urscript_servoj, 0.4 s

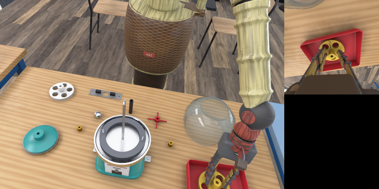R joints -31 55 26 57 -17 30 -132, 726 373 765, 26 -1 -96, 6 100 0, 45. Torso joints 262. Base. Camera 1051 134 1422, -68 -11 -73, -26 96 9
servoj([-0.5436, 0.9610, 0.4507, 0.9885, -0.2947, 0.5298, -2.3003])
rq_move(168)
set_torso([0.262])
set_base([0.000, 0.000, 0.0000])

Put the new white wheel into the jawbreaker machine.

servoj([-0.5432, 0.9161, 0.4498, 1.0171, -0.2869, 0.5458, -2.3098])
set_base([0.000, 0.000, -0.0002])
